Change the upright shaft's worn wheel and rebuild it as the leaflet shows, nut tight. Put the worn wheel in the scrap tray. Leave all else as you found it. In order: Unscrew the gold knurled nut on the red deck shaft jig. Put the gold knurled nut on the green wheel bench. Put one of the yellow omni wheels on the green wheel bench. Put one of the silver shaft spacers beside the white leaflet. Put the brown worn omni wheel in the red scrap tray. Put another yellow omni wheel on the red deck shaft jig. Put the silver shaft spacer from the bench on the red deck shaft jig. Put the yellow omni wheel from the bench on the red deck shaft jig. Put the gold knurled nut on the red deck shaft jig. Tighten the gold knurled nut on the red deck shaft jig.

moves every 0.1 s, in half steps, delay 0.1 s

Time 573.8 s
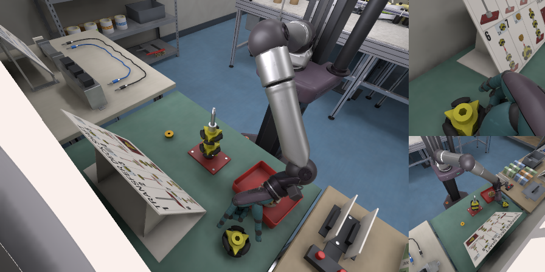C548 R525653298479573435405500530066t515492624i515602625m506543574r490540566l479539560e538559385

hold
hold
hold
hold
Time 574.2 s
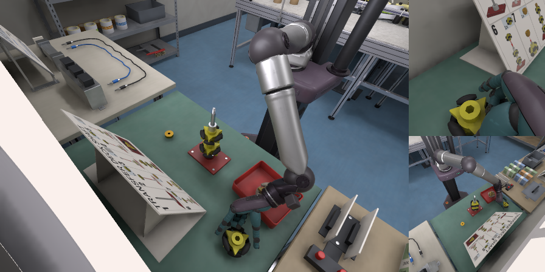C548 R525656295479573435405500530066t515492624i515602625m506543574r490540566l479539560e539562384

Rt500505500i500495500
hold
Rt500505500i500495500
Rt500504500i500495500
Rt500505500i500494500
Rt500505500i500495500
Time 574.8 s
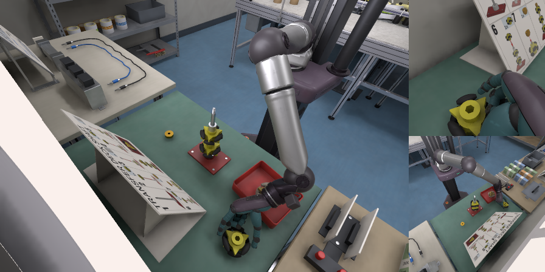C548 R525656295479573435405500530055t515499624i515593625m506543574r490540566l479539560e539562384

Rt500502500i500495500
Rt500505501i500494501
Rt500514501i501486501m500500498r500501498l500501498
Rt501523500i502479500m500500497r500500497l501500497
R500486502t501524500i502478499m500500497r500500497l501500497
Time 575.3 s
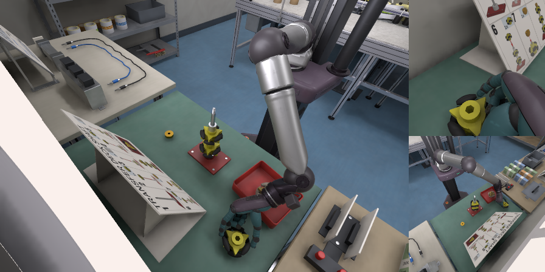C548 R525656295479573435405500530050t515501625i515590626m506544573r490540565l479539558e539562384

R500464504i501478499m500500497r500500497l501501497
R500434512m500500497r500500497l501500498e489456524
R503410530m500500497r500500497l500500498e485436536
R504400554m500500497r500500497l500500498
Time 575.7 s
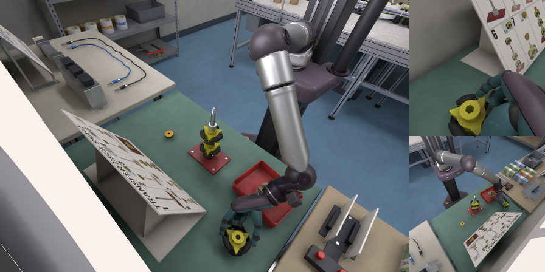C548 R525650296479573435405500530049t515502625i515590626m506544569r490540561l479540555e538556387

R509404582500502500500
R511416602m500500497r500501497l500501498
R512424616
R512430622500502500500
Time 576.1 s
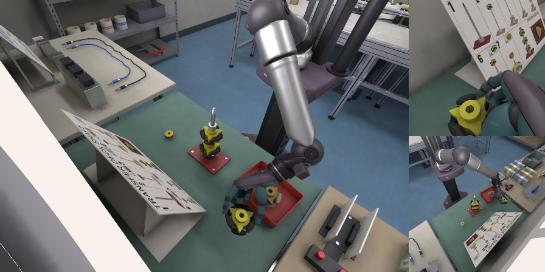C548 R526635308479573435405500531049t515502625i515590626m506544565r490541558l479540552e535541398

R512432626m500501498r499501499l500501499
R512432626500504500500
R510430624
R500422618t502522500r500502499e521412605
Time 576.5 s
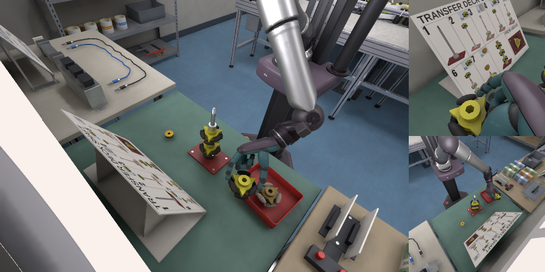C548 R528624328478573435405500532050t515502625i515590626m506545563r490542557l478541551e536526412

R485412606500504500500
R465402589
R450394566
R436390552500502500500
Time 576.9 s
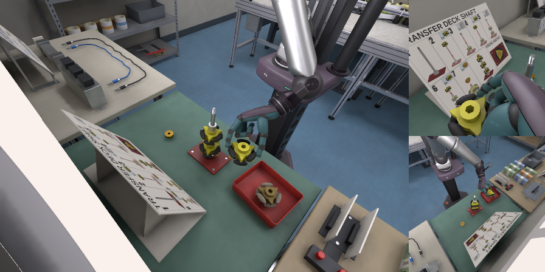C548 R526612343477573435406500533050t515502625i515589626m506545563r490543556l478541551e540514426

R431390546500502500500
R432406554
R442432570500502500500
R453464585
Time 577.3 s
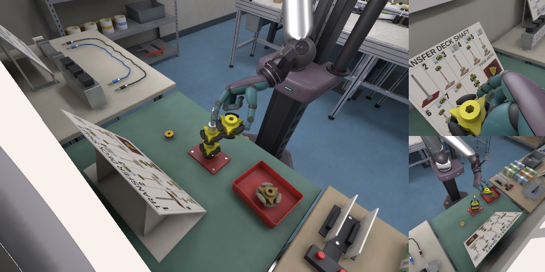C548 R515595351476573436406500535050t515502625i515589626m506545563r490543556l478541551e553503444

R465490595
R475506591
R482512577
R488512556
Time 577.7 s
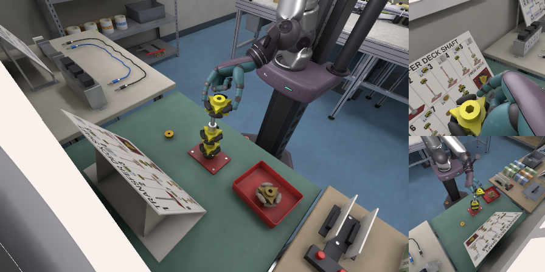C548 R508591367476573436406500535050t515502625i515589626m506545563r490543556l478541551e571497454

R493508534
hold
R500500506
hold
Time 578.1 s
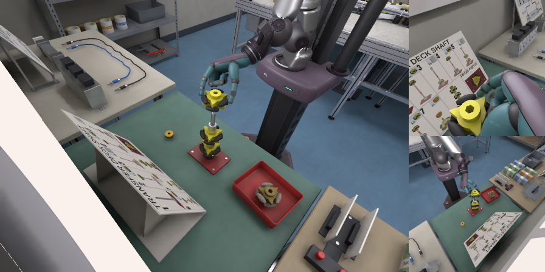C548 R507593372476573436406500535050t515502625i515589626m506545563r490543556l478541551e574496455

hold
R502502500500502500500
R502508500500506502500e468506503
R502514500
R502516500t503522500
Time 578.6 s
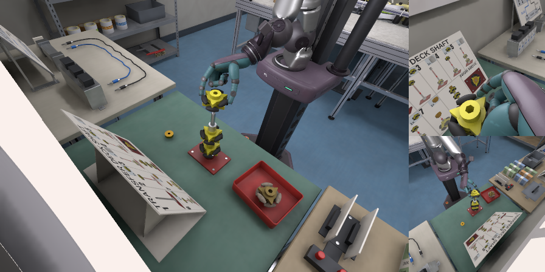C548 R507593372475573436407499537050t515502625i515589626m506545563r490543556l478541551e570497455

hold
R502504502
hold
hold
